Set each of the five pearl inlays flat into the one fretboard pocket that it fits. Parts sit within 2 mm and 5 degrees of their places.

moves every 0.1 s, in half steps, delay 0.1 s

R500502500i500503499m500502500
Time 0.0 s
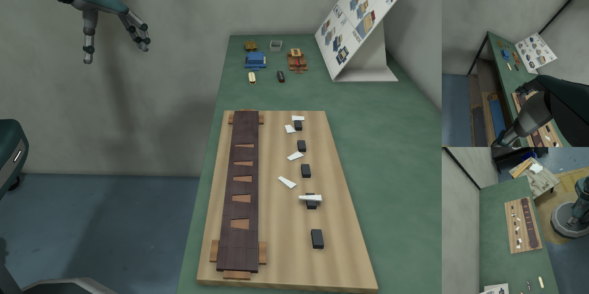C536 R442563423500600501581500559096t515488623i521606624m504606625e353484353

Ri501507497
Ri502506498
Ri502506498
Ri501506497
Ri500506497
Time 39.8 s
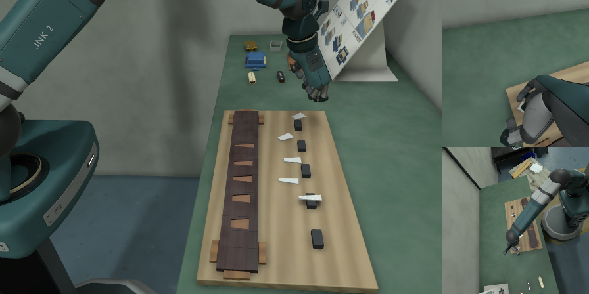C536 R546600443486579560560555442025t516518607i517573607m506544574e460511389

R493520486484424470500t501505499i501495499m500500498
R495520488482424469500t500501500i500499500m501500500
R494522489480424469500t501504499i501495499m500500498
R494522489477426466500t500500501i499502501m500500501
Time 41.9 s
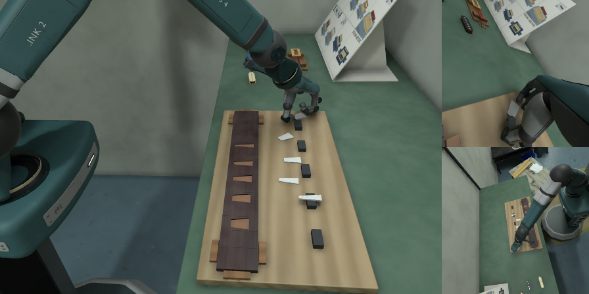C536 R543616435500600499588500547021t516522607i517571607m506544574e458508387

hold
Rt501505500i500496501
hold
Ri501495500
R498506499t500503499i500495500
Ri500495500
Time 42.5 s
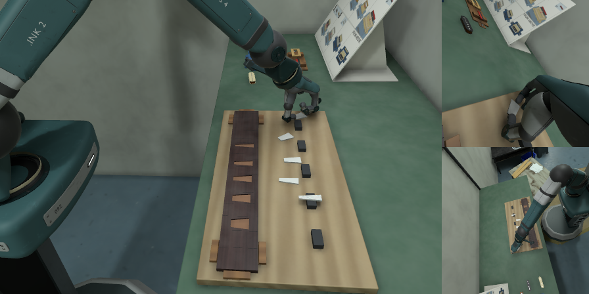C536 R543616435500600499588500547014t517526607i517567607m506544574e458508387

Rt500498499i500499500
Rt500501499i500498499m500500498
Rt500504498i501496498m500500497
Rm500500497
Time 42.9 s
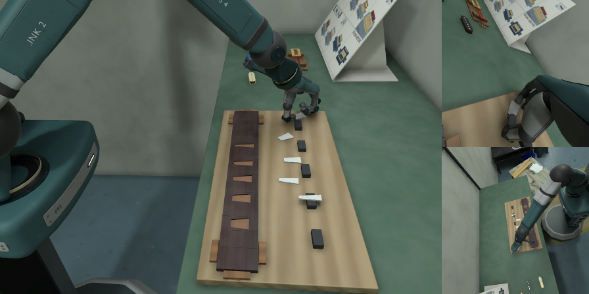C536 R543616435500600499588500547015t517525606i517566607m506544573e458508387

Rt500505499i501494499m500500497
Rm500500497
Rt500505498m500500497
Ri501494498m500500497
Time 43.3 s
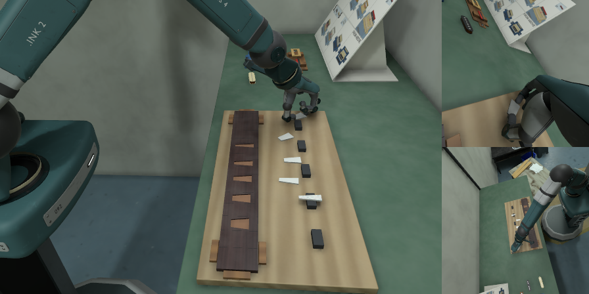C536 R543616435500600499588500547014t517526607i518566608m506544569e458508387

R500502500
R500498500m500500497
R495486493500502500500
R490472481m500500497
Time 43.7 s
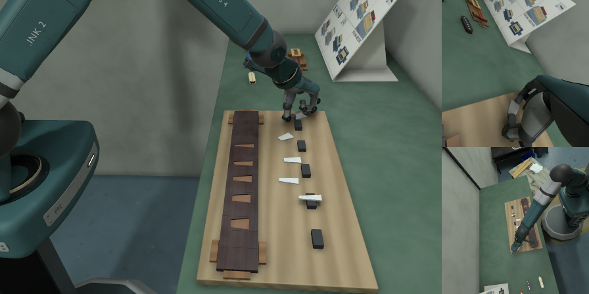C536 R543615435500600499588500547014t517526607i518567608m506544566e458508387

R480466456500506500500
R467472428500508500500
R457480406500512500500m500501499
R454486398497512500500
